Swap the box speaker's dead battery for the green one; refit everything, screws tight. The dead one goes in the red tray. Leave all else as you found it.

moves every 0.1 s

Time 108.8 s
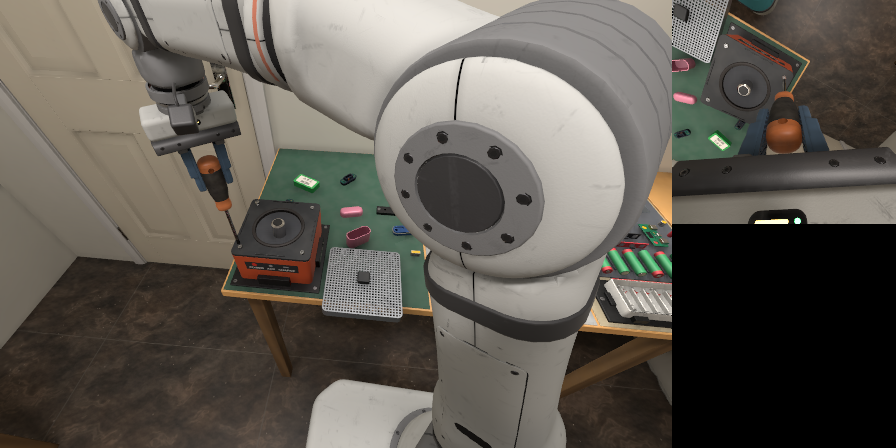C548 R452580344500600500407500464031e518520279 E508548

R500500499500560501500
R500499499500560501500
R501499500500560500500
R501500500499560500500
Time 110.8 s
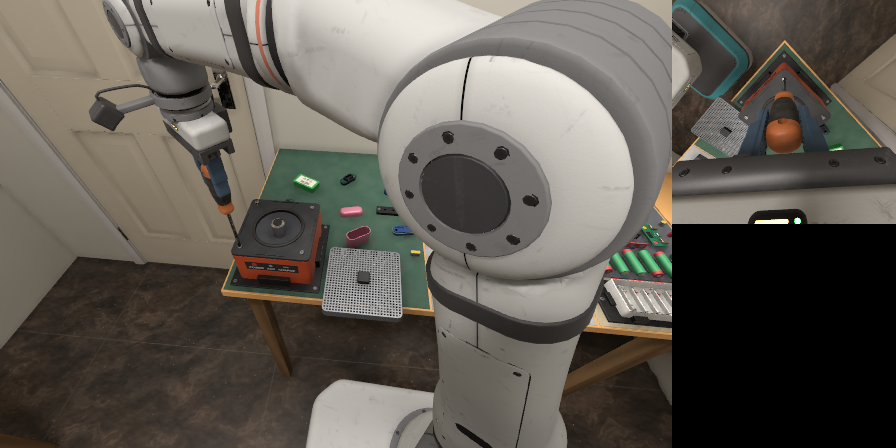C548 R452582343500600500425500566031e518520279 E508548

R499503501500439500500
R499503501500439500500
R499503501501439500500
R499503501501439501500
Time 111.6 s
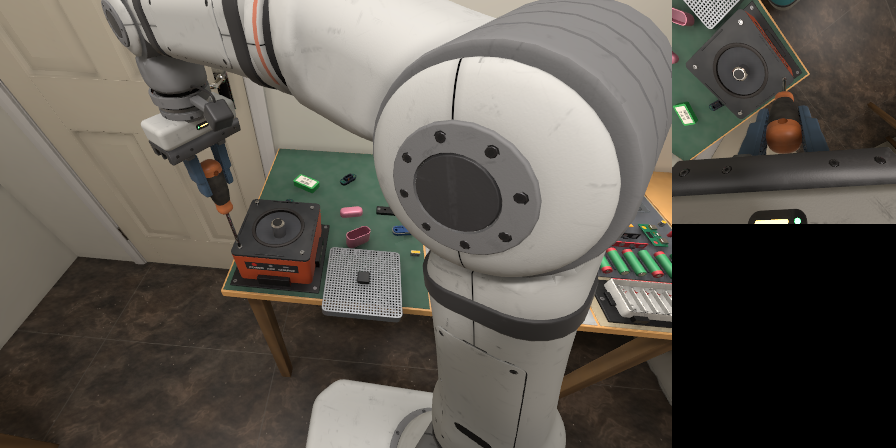C548 R452582343500600500446500416031e518520279 E508548

R498503500500439501500
R499503500500439501500
R499503500500439501500
R499503500500439501500
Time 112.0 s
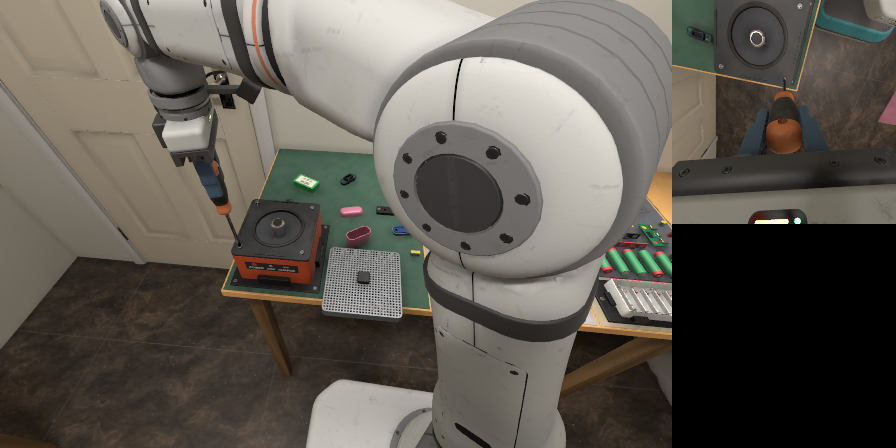C548 R452582343501600500518500402031e518520279 E508548

R499503500500439501500
R499503500500443501500
R499503499500463501500
hold
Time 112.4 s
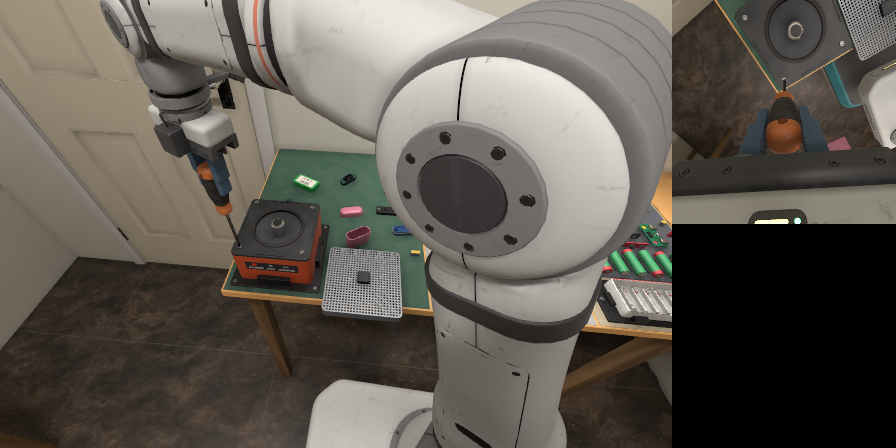C548 R452582343500600500583500445031e518520279 E508548

hold
hold
R499498500
R499494500499503500500
R499494500499523500500
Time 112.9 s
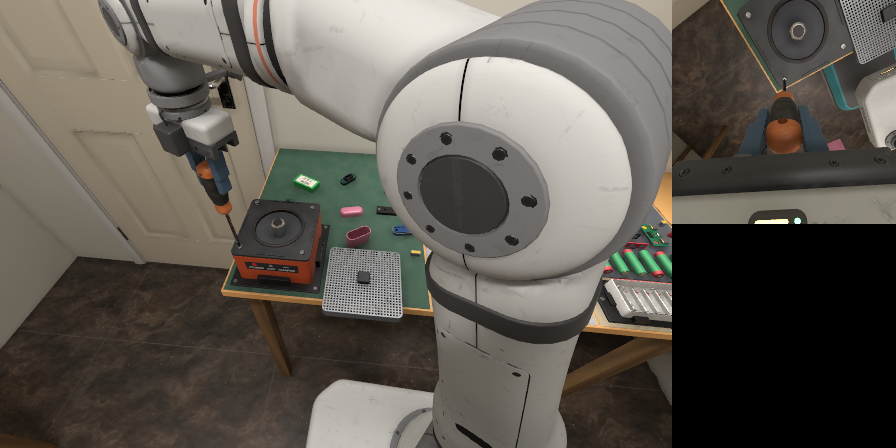C548 R452581343500600500585500448031e518520279 E508548

R500497500500545500500
R500499501500557500500
R500499501500559500500
R500500500500560500500
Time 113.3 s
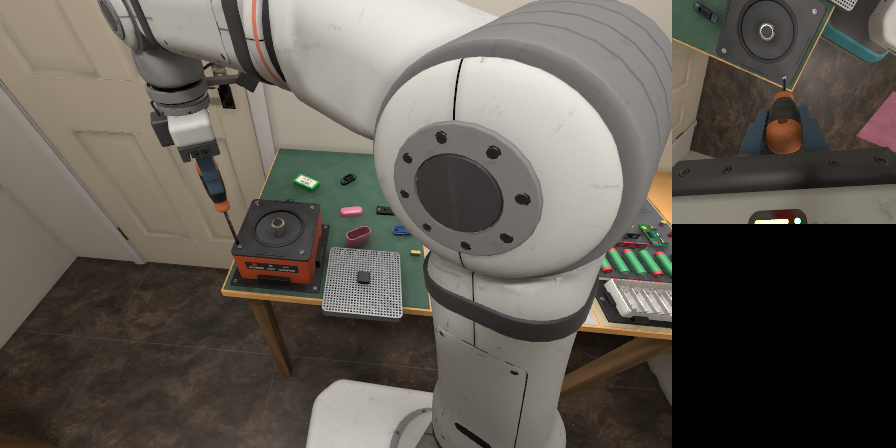C548 R452580343500600500529500404031e518520279 E508548

R500500500500560500500
R500499500500560500500
R500499501500560500500
R501500500500560500500
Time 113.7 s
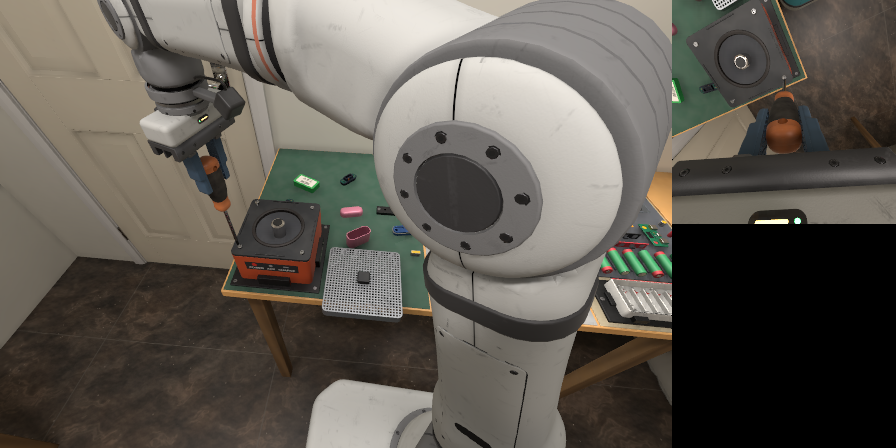C548 R452580343500600500456500410031e518520279 E508548

R501500500500559500500
R501499500500559500500
R500500500500560500500
R500500500500560500500
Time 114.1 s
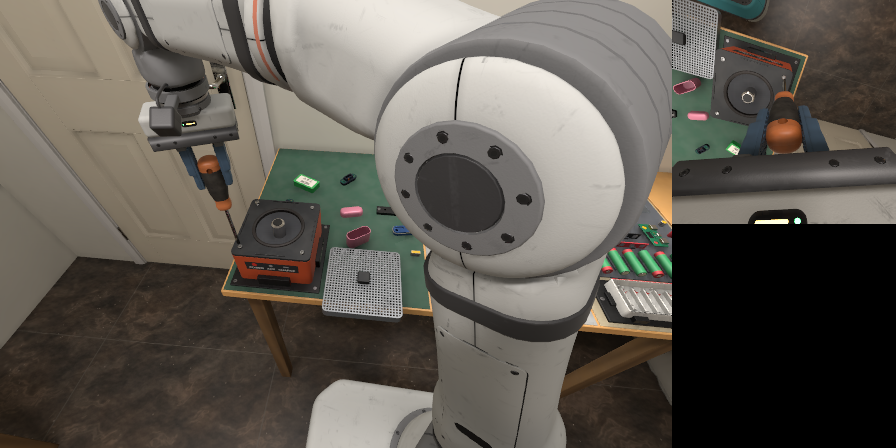C548 R452580343500600500401500485031e518520279 E508548

R500500499500560500500
R501499499500560500500
R501499499500560501500
R500499500500560501500
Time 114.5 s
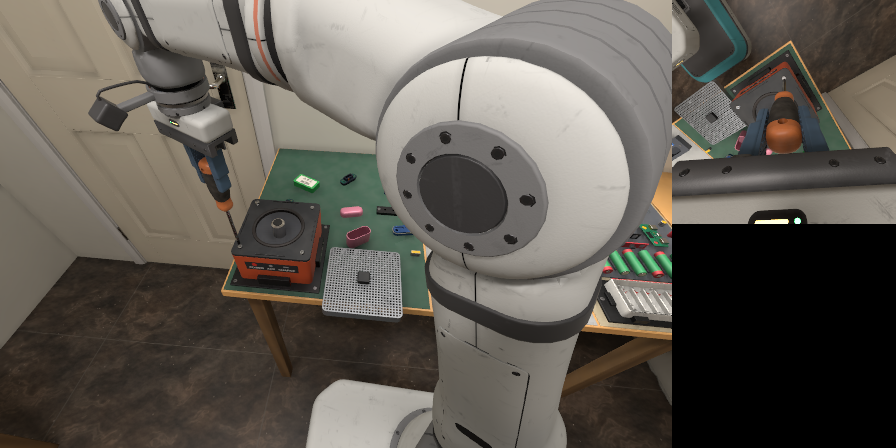C548 R452580343500600500424500565031e519520279 E508548

R500500500500560500500
R500500500500560500500
R500500499500560500500
R500499499500560500500
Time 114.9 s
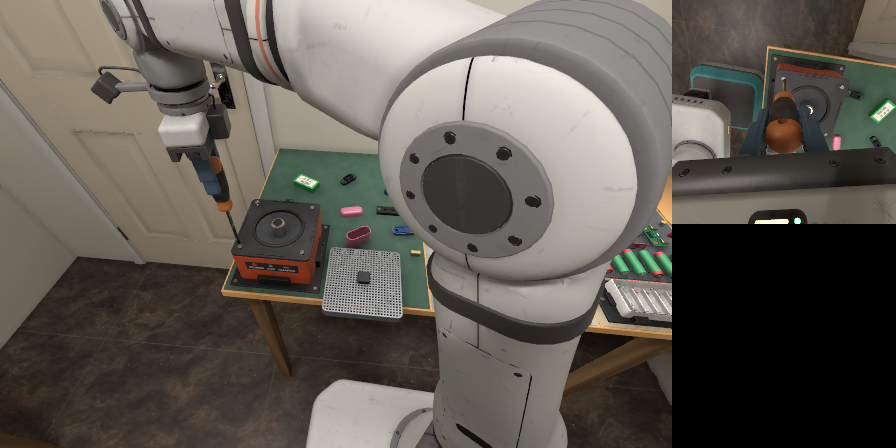C548 R452580343500600500500500600031e519520278 E508548

R500501500500555500500
R500505500500536500500
R500508500500511500500
R500506500500479500500
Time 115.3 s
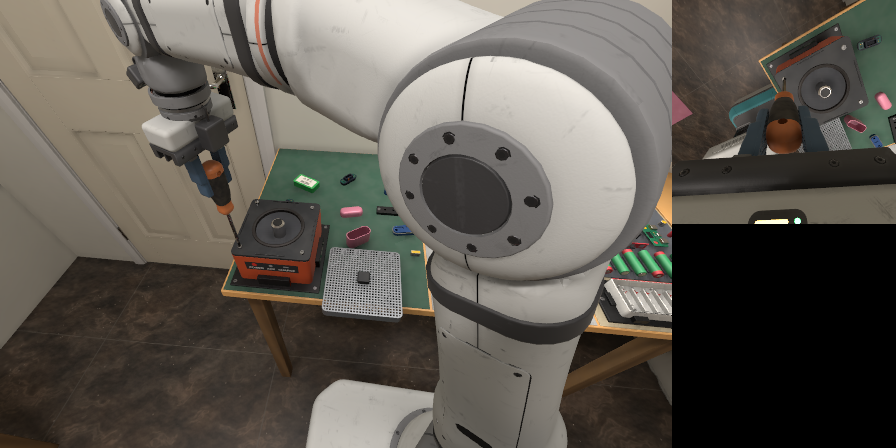C548 R452582343500600500549500587031e518520279 E508548

R500503500500454500500
R500503501500442500500
R500503501500439500500
R500503501500439500500
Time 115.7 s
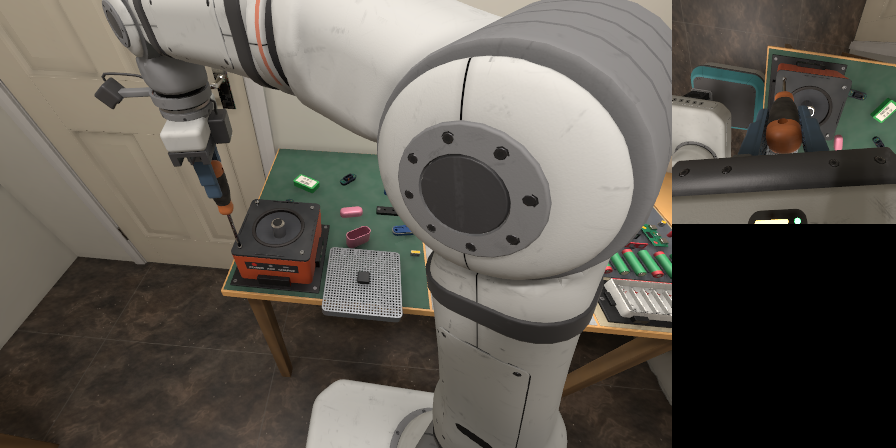C548 R452582343500600500490500599031e518520279 E508548

R500503501500439500500
R499503501501439500500
R499503501501439500500
R499503501500439500500
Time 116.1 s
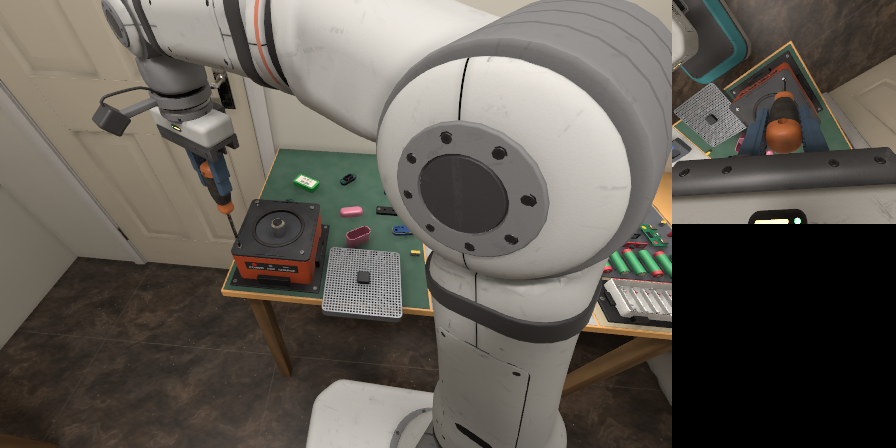C548 R452582343500600500412500548031e518520279 E508548

R499503502500439500500
R499503501500439500500
R499503501501439501500
R499503501501439501500
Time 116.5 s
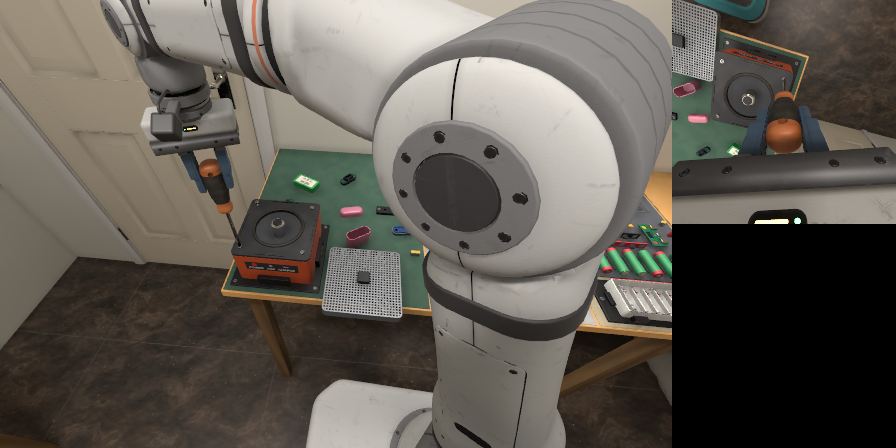C548 R452582343500600500406500465031e518520279 E508548

R499503501500439501500
R498503501500439501500
R498503500500439501500
R498503500501439501500
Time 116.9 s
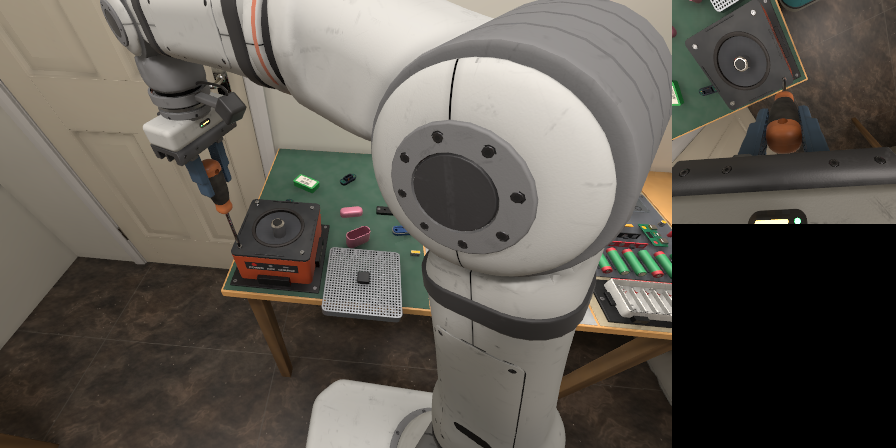C548 R452582344501600500465500406031e518521279 E508548

R499503500500439501500
R499503500500439501500
R499503500500439501500
R499503499500439501500
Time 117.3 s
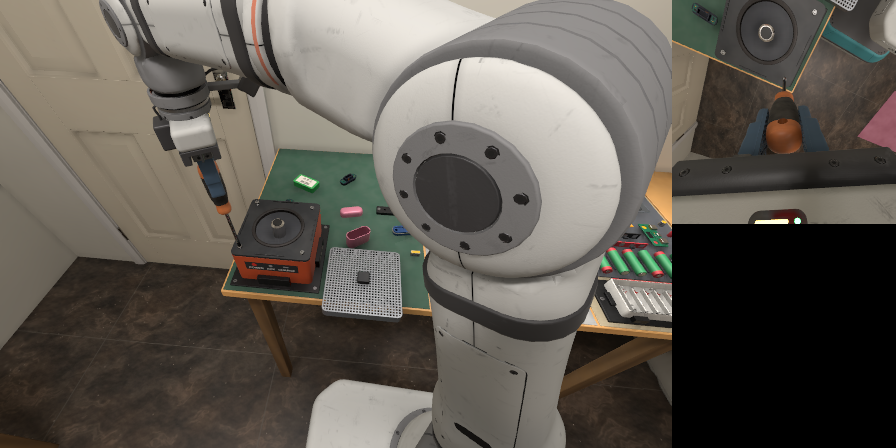C548 R452582343500600500538500408031e518520279 E508548

R499503499500443501500
R499503500500463500500
R499503500500485500500
hold
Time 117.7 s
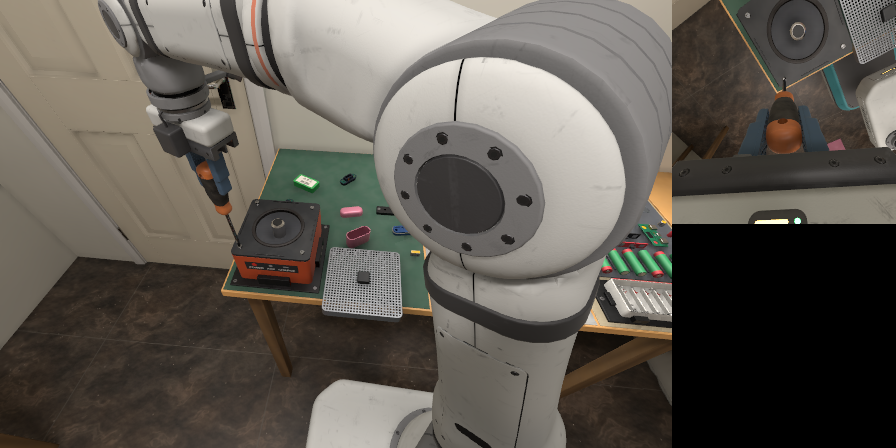C548 R452582343501600500586500449031e518520279 E508548

hold
R500498500
R499494500500503501500
R500494500500523501500
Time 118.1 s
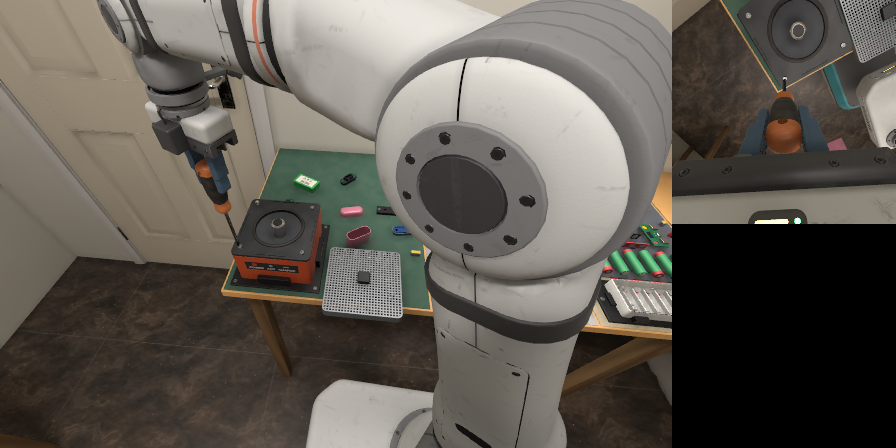C548 R452580343500600500583500445031e518520279 E508548

R500497500500545500500
R500499500499557500500
R500500501499559500500
R500499500500560500500
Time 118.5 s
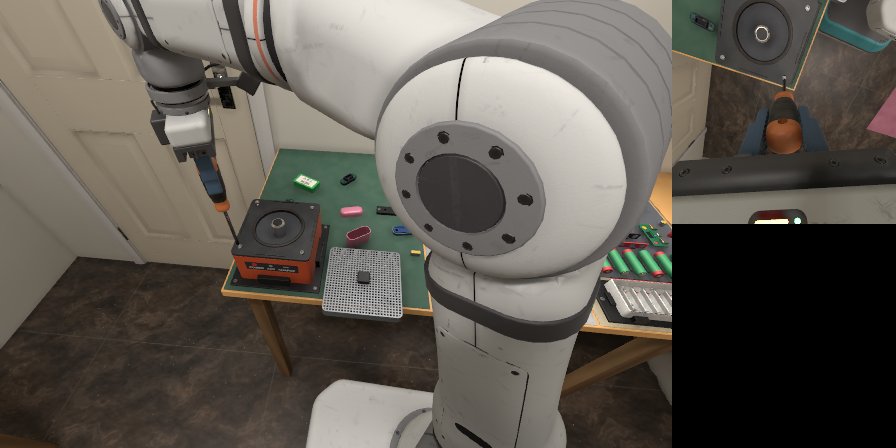C548 R452580343500600500519500402031e518520279 E508548

R500499500500560500500
R500499500500560500500
R501500501500560500500
R500500501500560500500
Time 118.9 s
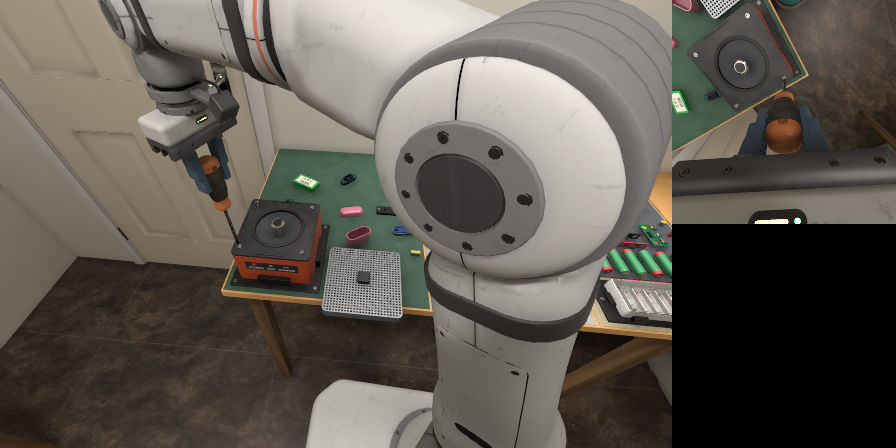C548 R452580343500600500446500416031e518520279 E508548

R500500500500559500500
R501499499500559500500
R501500500500560500500
R500500500500560500500
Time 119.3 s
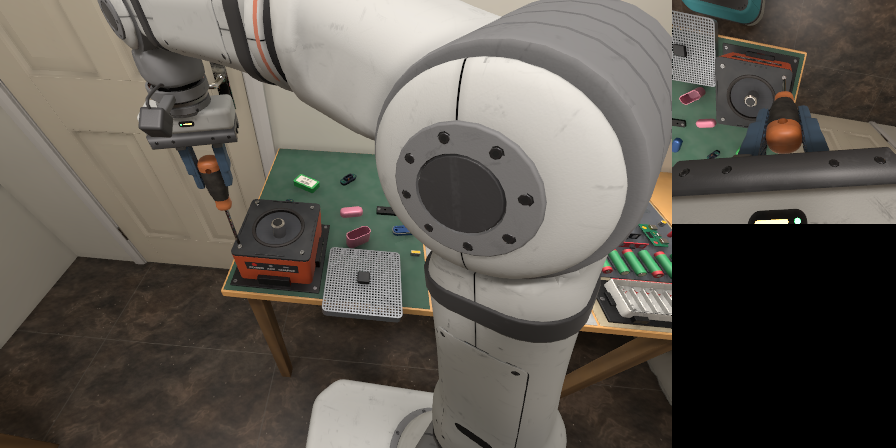C548 R452580344500600500400500496031e518520279 E508548

R500500500500560501500
R500499499500560501500
R501499499500560500500
R501500500499560500500
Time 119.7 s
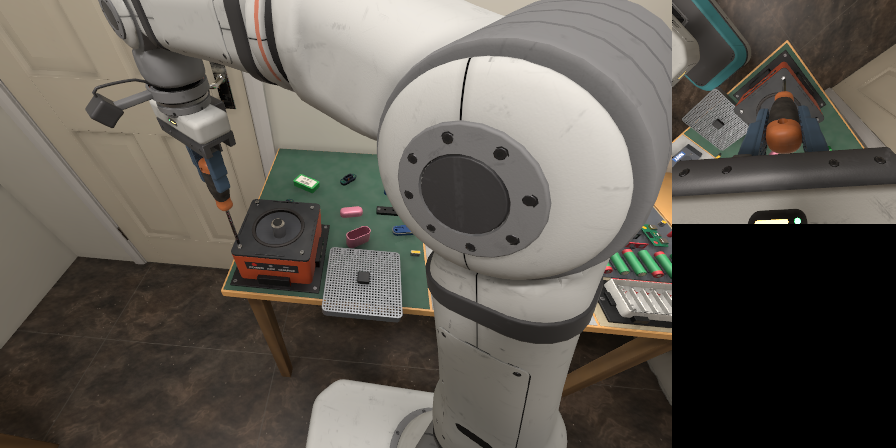C548 R452580343500600500431500573031e518520279 E508548

R500500500500560500500
R500499500500560500500
R500499499500560500500
R500500499500560500500
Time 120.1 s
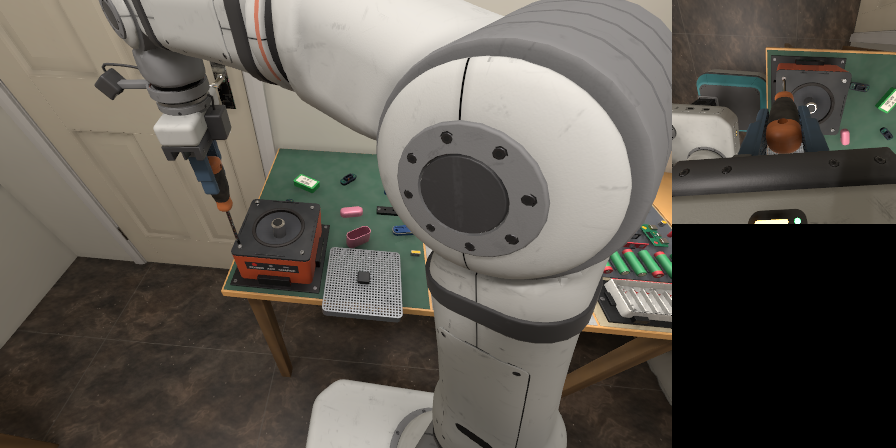C548 R452580343500600500510500599031e518520279 E508548

R500501499500556500500
R500504500500536500500
R500507500500510500500
R500506500500478500500
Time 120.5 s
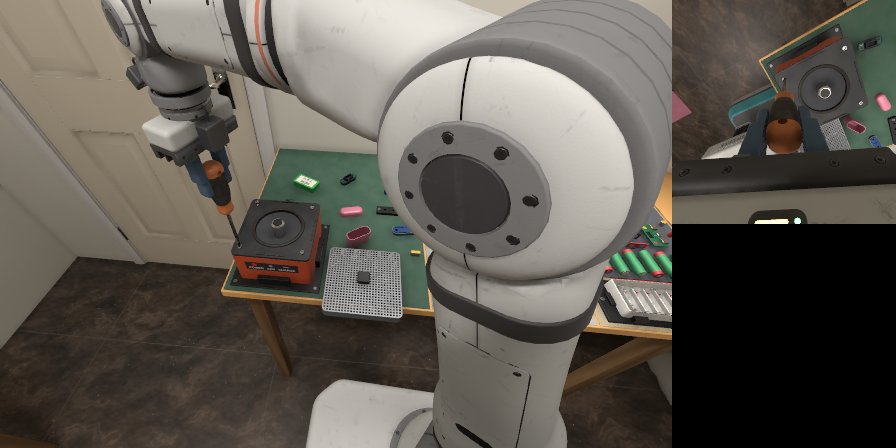C548 R452582343500600500546500589031e518520279 E508548

R500503500500455500500
R500503501500443500500
R500502501500439500500
R500502501500439500500
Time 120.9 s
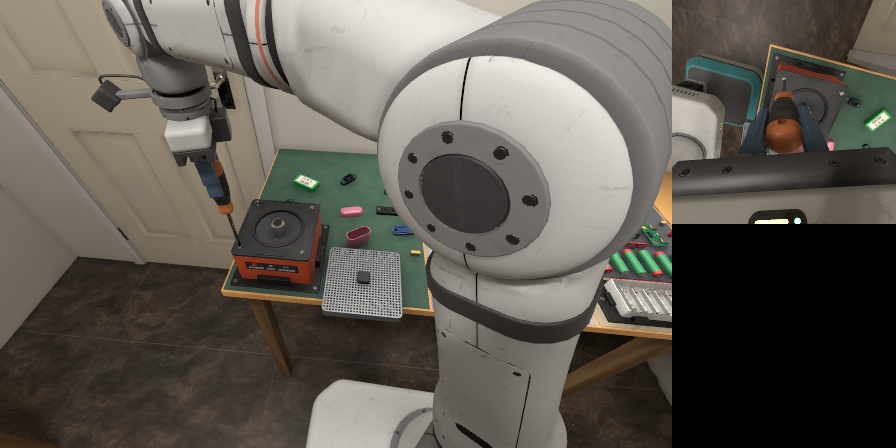C548 R452582343500600500479500598031e518520279 E508548

R500502501500439500500
R500502501500439500500
R499502501501439500500
R499502501501439500500
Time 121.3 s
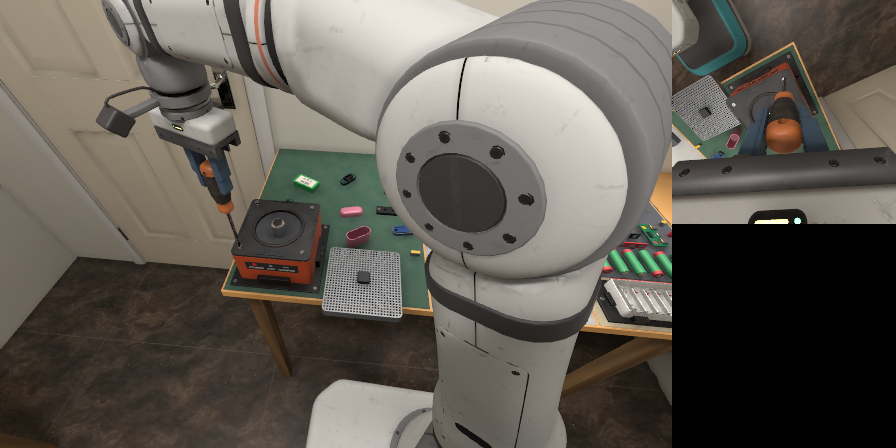C548 R452582343500600500408500539031e518520279 E508548

R499502501501439500500
R499502501500439500500
R499502501500439501500
R499502501501439501500
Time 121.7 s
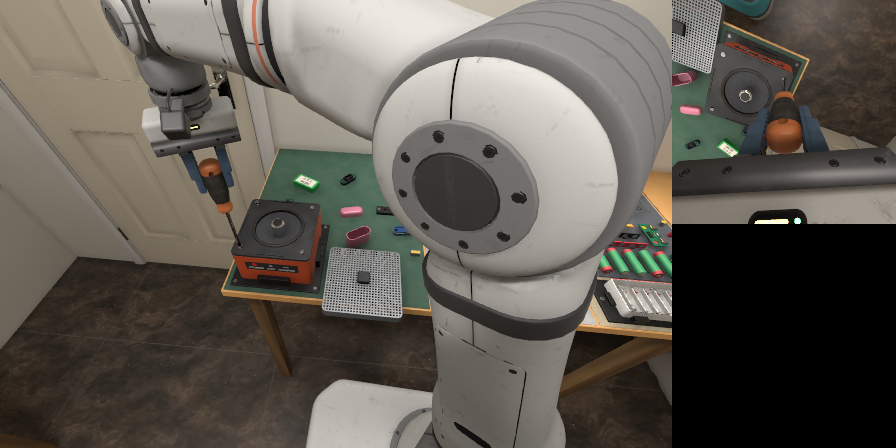C548 R452582343500600499406500465031e518521279 E508548

R499502500501439501500
R499502500501439501500
R499503500500439501500
R499502500500439501500
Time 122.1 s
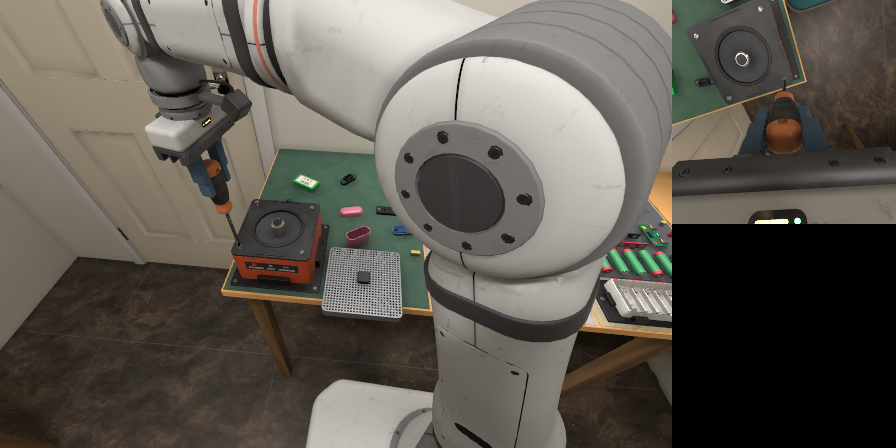C548 R452582343500600500475500403031e518520279 E508548

R498502500500439500500
R498502500500439500500
R499503500500439501500
R500502500500439501500
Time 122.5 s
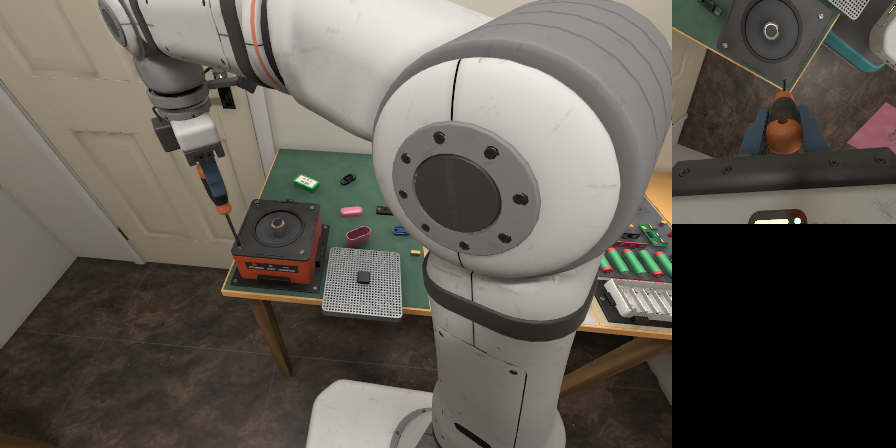C548 R452582343500600500557500418031e518521279 E508548

R499502499500443501500
R499503500500463500500
hold
hold
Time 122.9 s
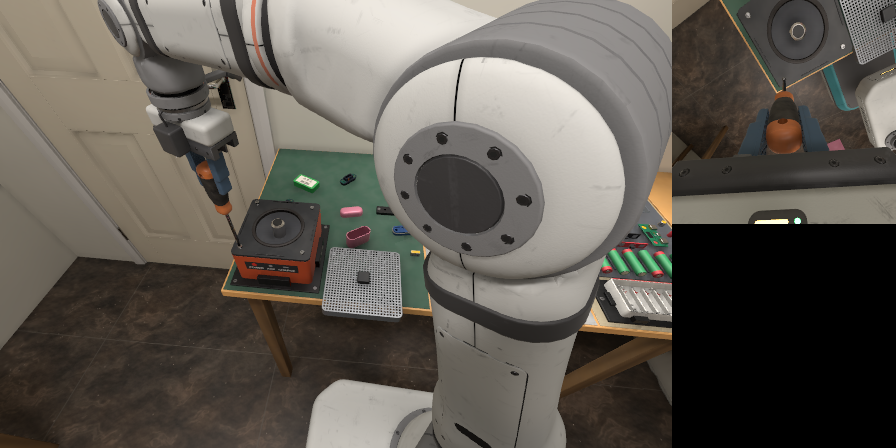C548 R452582343501600500586500449031e518520279 E508548

R499503500500499501500
hold
hold
R499498500
R499494500499503501500
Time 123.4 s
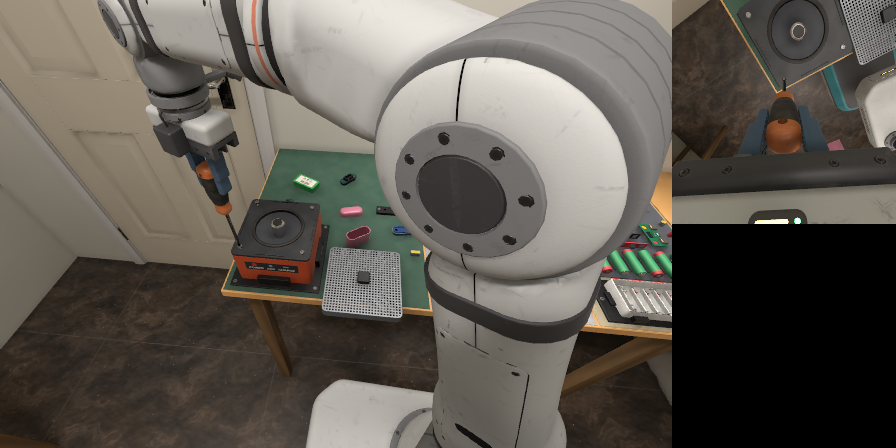C548 R452581343500600500586500449031e518520279 E508548

R499494500500523501500
R500497500500545500500
R500499500500557500500
R500500501500560500500
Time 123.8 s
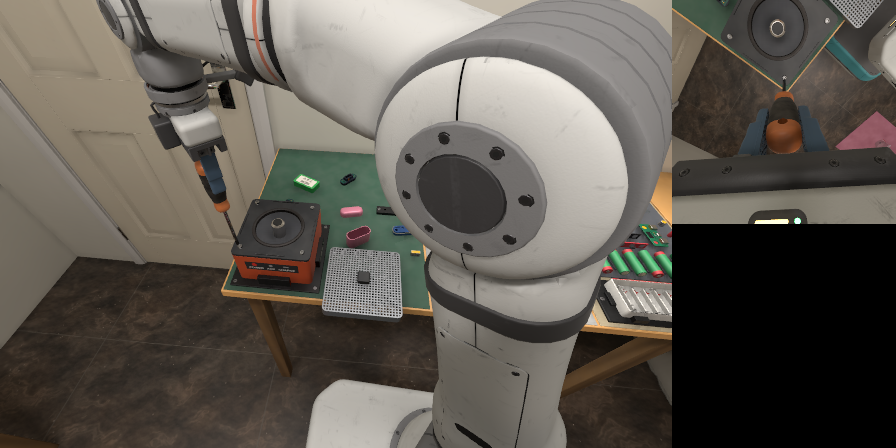C548 R452580343500600500558500418031e518520279 E508548

R501499501500560500500
R500499500499560500500
R500500500499560500500
R500500500500560500500
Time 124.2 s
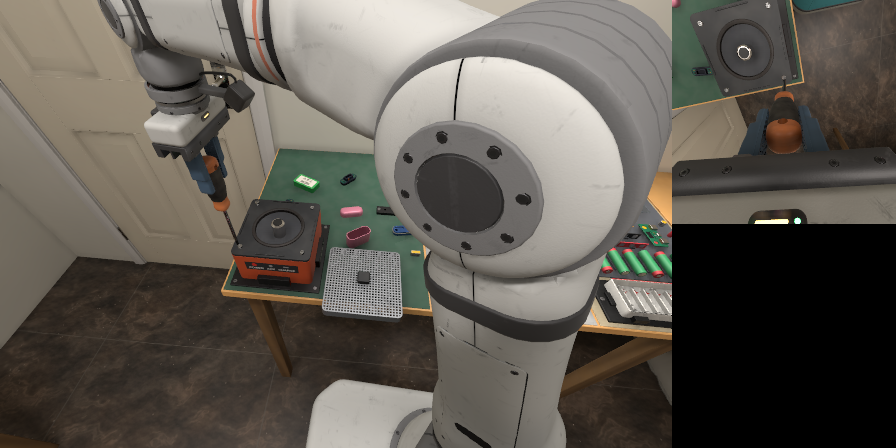C548 R452580343500600500466500406031e518520279 E508548

R501500500500559500500
R501499500500559500500
R501499500500560500500
R500500500500560500500
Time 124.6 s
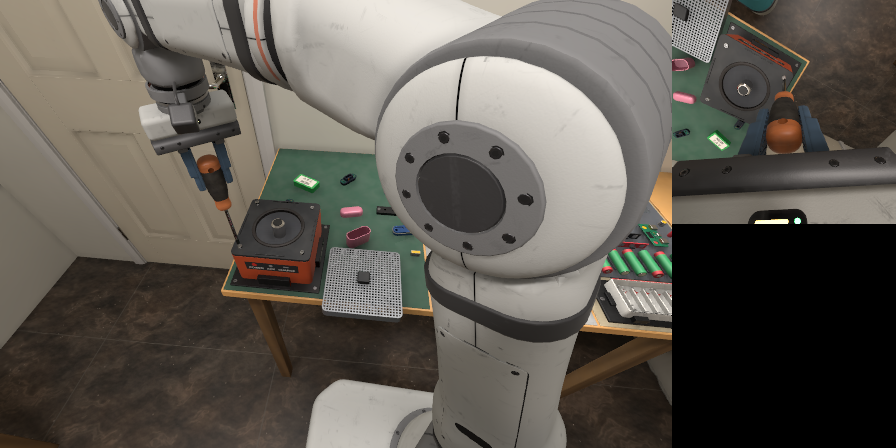C548 R452580343500600500411500454031e518520279 E508548

R500500500500560500500
R500500500500560500500
R500499500500560500500
R501499499500560500500
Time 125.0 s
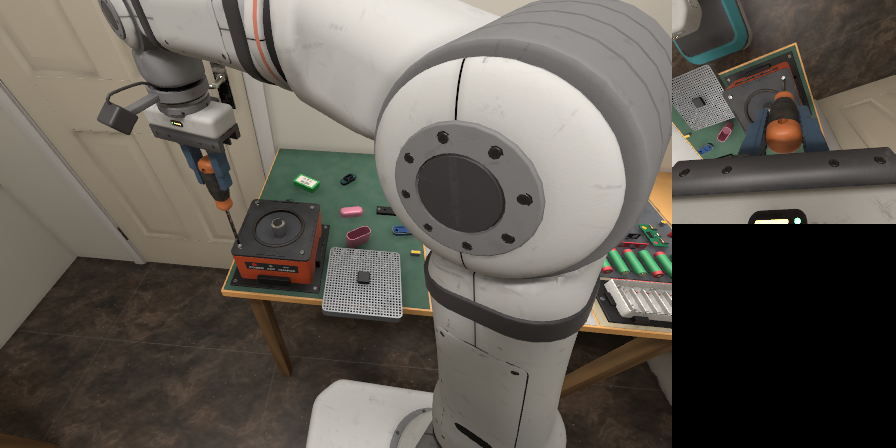C548 R452580343500600500412500547031e518520279 E508548

R501499499500560500500
R500500500500560500500
R500500500500560500500
R500500500500560500500
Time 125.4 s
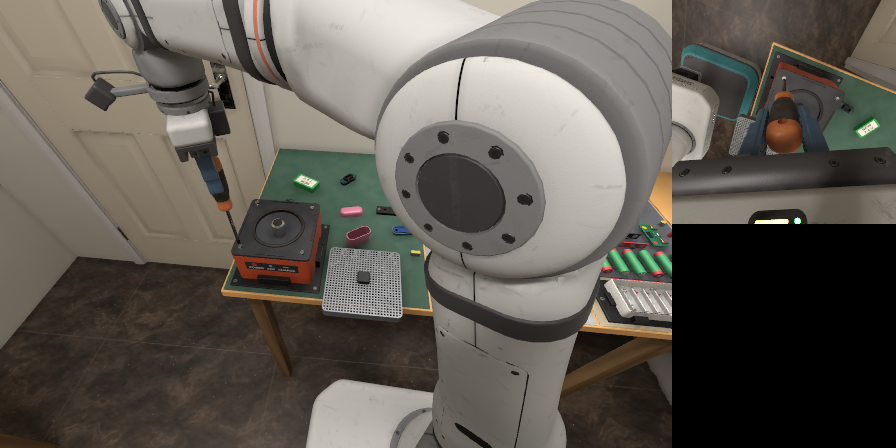C548 R452580343500600500478500598031e518520279 E508548

R500499499500560500500
R500500499500556500500
R500504500500536500500
R500508500501510500500
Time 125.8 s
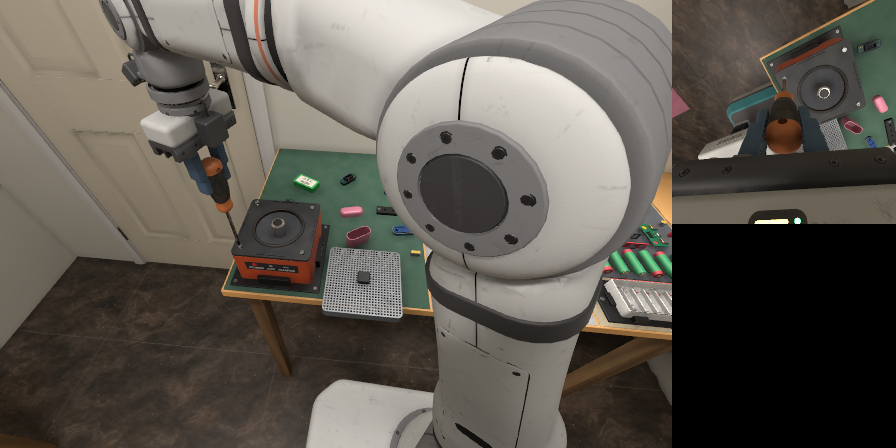C548 R452581343500600500549500587031e518520279 E508548

R500506500501478500500
R500503500500454500500
R500503501500443500500
R500503501500440500500
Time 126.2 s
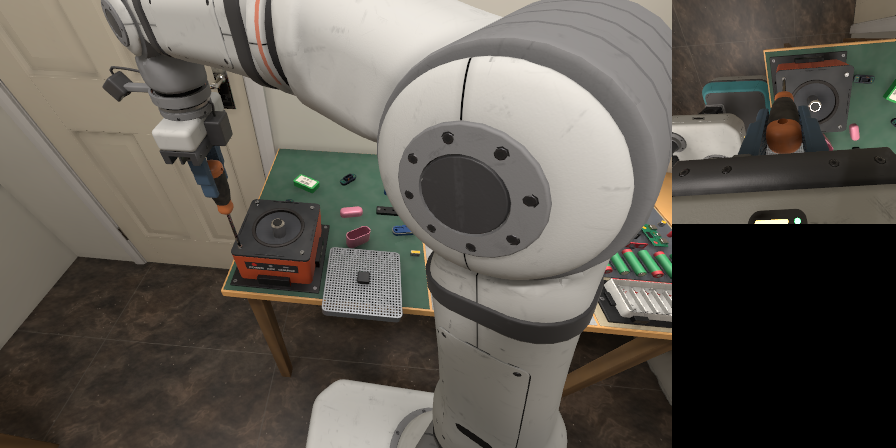C548 R452582343500600500500500600031e518520279 E508548

R500503501500439500500
R500503501500439500500
R499503501500439500500
R499503501501439500500
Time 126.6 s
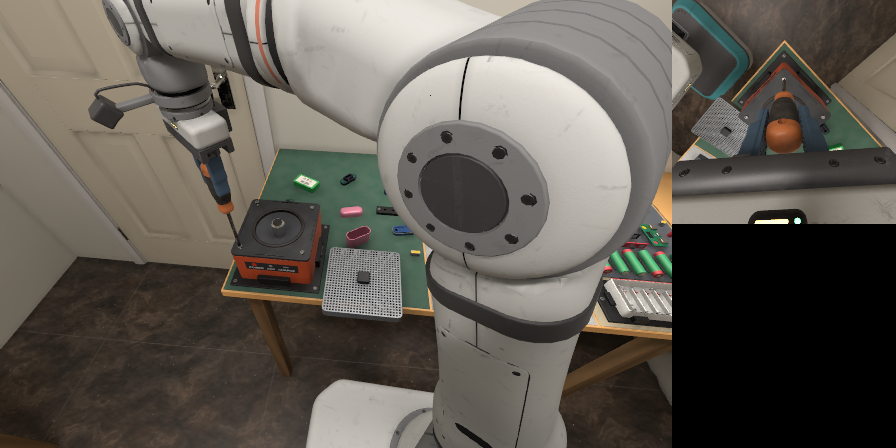C548 R452582343500600500425500566031e518520279 E508548

R499503501501439500500
R499503501500439500500
R499503501500439500500
R499503501501439500500
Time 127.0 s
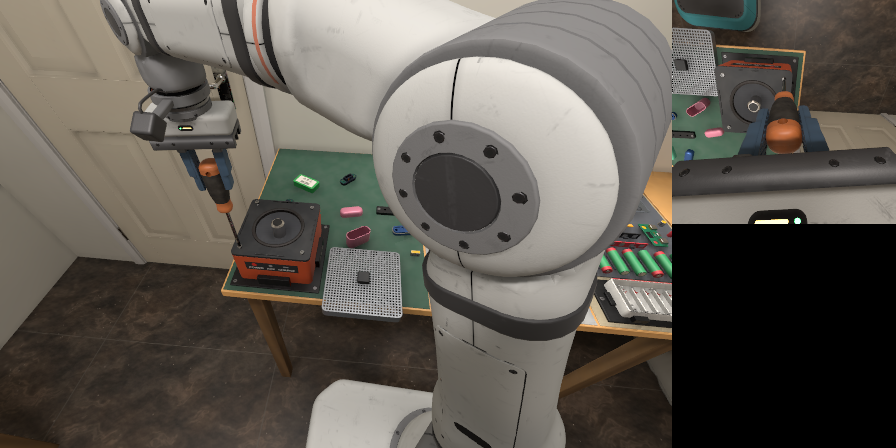C548 R452582343500600499401500486031e518521279 E508548

R499503501501439501500
R499503501500439501500
R499503501500439501500
R499503500501439501500
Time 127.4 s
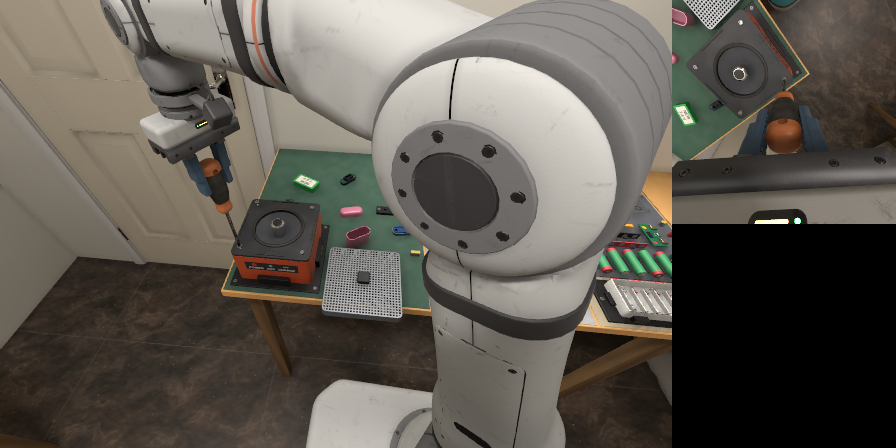C548 R452581343500600499437500422031e518521279 E508548

R499503500501439501500
R498503500500439501500
R498503500500439500500
R499503500500439501500
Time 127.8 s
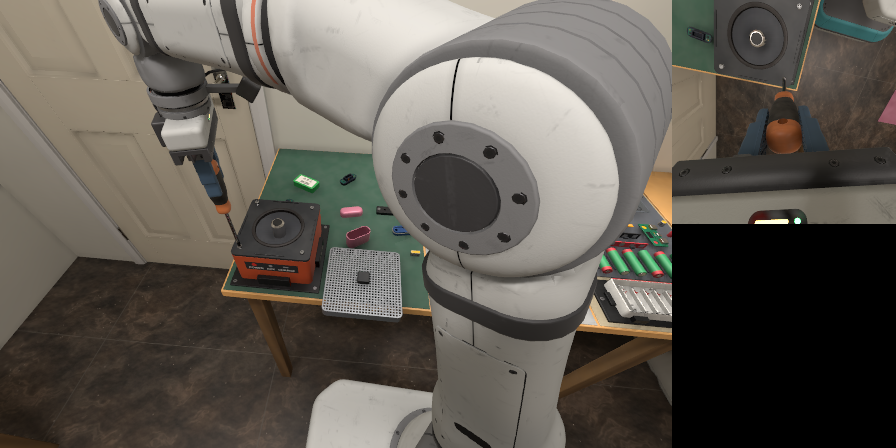C548 R452581343501600500528500404031e518521279 E508548

R499503500500439501500
R499503500500443501500
R499503499500463501500
R499503500500484501500
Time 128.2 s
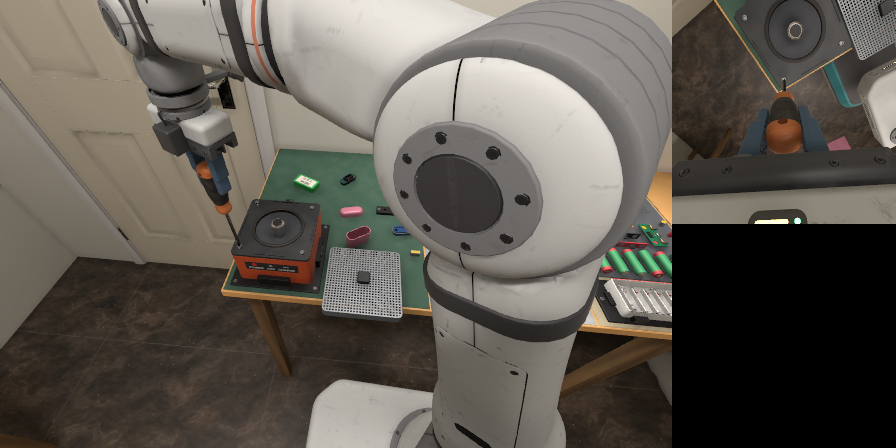C548 R452581343501600500583500444031e518520279 E508548

R499503500
hold
R499502500
R499498500
R499494500500504501500
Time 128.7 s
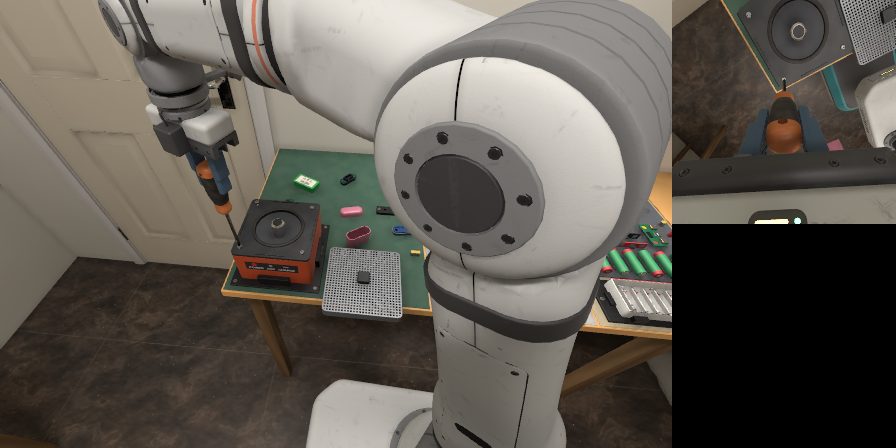C548 R452581343501600500586500450031e518520279 E508548

R499494500500524501500
R500497500500545500500
R500499500500557500500
R500500500500559500500
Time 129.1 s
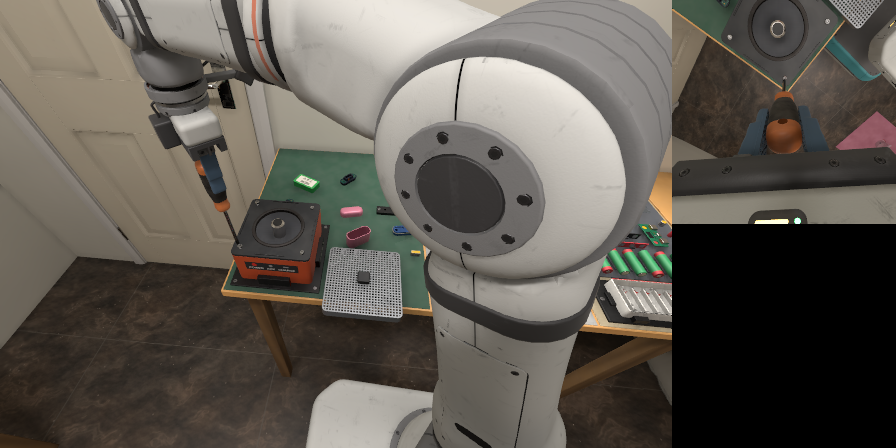C548 R452580343500600500549500413031e518520279 E508548

R501499500500560500500
R500500501499560500500
R500500501499560500500
R500500500500560500500
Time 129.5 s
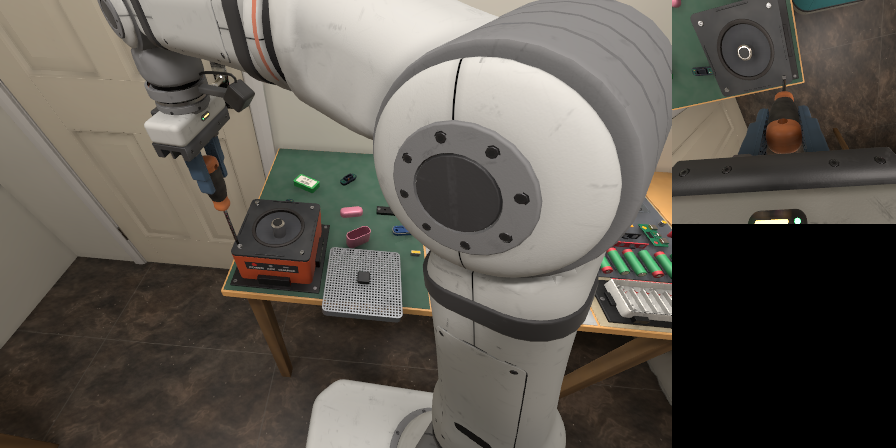C548 R452580343500600500466500406031e518520279 E508548

R501499500500560500500
R501499500500559500500
R501499500500559500500
R500500500500560500500
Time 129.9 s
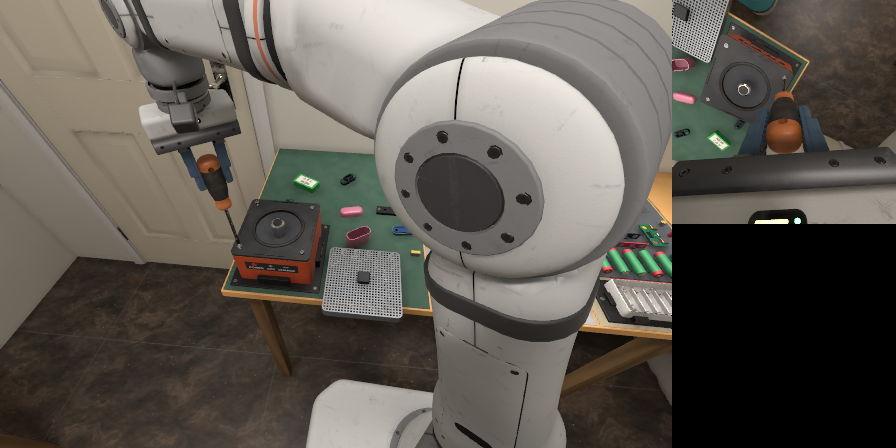C548 R452580344500600500407500464031e518520279 E508548

R500500499500560500500
R500500500500560500500
R500499500500560500500
R500499500500560500500
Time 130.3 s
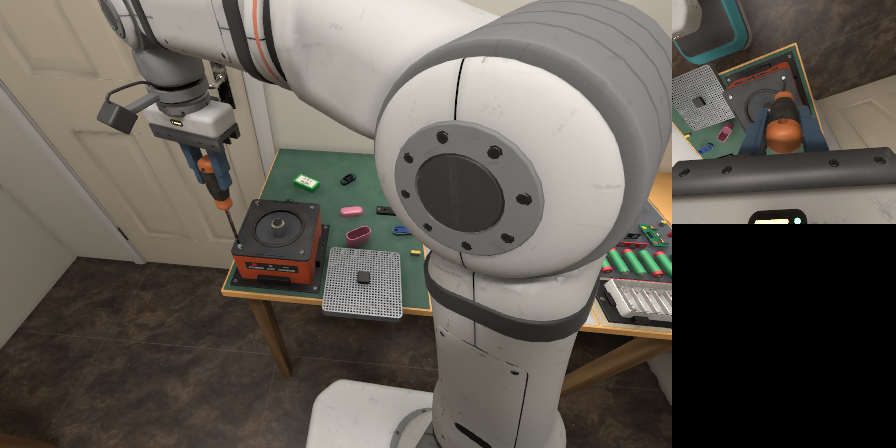C548 R452580343500600500407500537031e518520279 E508548

R501500499500560500500
R501500499500560500500
R500499499500560500500
R500499500500560500500
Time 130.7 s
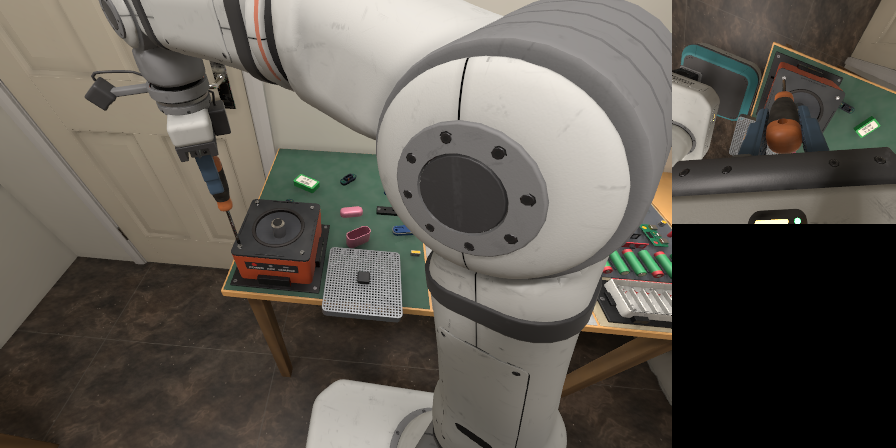C548 R452580343500600500468500595031e518520279 E508548

R500500500500560500500
R500501500500556500500
R500504499500536500500
R500507499501510500500
